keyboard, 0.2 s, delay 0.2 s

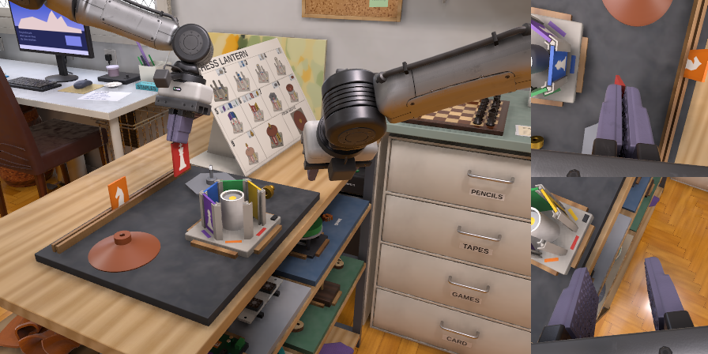R 92 305 673, -6 74 67, 100 0 9, 44. L -175 324 865, -20 91 -37, -89 -1 46, 3. Base. Camera 513, -1 43 90, 100 2 0

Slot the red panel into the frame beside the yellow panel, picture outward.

L> d39 r3 s26 x3
